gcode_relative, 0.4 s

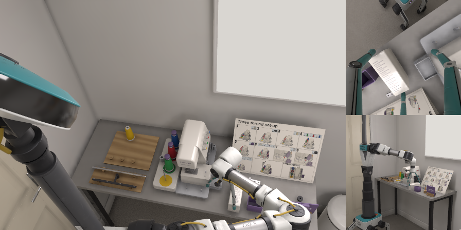R 433 -386 830, -1 1 -100, 95 30 -1, 175, tips 0 -97 200, 84 48 200, -83 48 200. Base. Camera -278 -298 2281, 63 11 -77, 7 -99 -9

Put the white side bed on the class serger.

G91 G1 X0.0 Y0.0 Z0.0 A0.0 B0.0 C0.0 S166.5
M100 (thumb) 0.0 9.7 -0.2
M100 (middle) 8.7 -4.9 -0.2
